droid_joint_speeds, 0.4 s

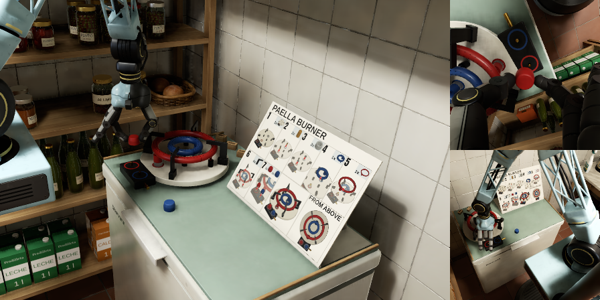R joints -23 33 12 124 -17 24 -101, 503 283 1003, 1 -1 -100, -86 51 -1, 29, tips 0 -27 176, 30 109 169, 0 25 178, -30 100 174. Torso joints 651. Base. Camera 20 -906 1623, 51 73 -46, 83 -55 5

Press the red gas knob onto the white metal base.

[-0.16, 0.23, -0.14, -0.01, -0.06, -0.25, 0.12, 0.91, 0.000, 0.000, 0.000, 0.000, 0.000, 0.000, 0.000, 0.000, 0.000, 0.000, 0.000, 0.000, 0.001, 0.000, 0.000, 0.000]
